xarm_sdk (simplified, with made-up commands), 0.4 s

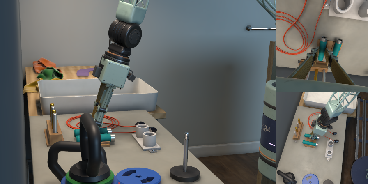R 764 -115 45, 31 0 -95, 2 100 0, 27. Camera 999 1249 494, -27 -94 -23, -96 27 2
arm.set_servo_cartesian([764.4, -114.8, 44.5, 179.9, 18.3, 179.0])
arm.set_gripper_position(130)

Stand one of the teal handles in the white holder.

arm.set_servo_cartesian([757.8, -112.5, 59.0, 179.2, 18.6, 177.7])
arm.set_gripper_position(84)
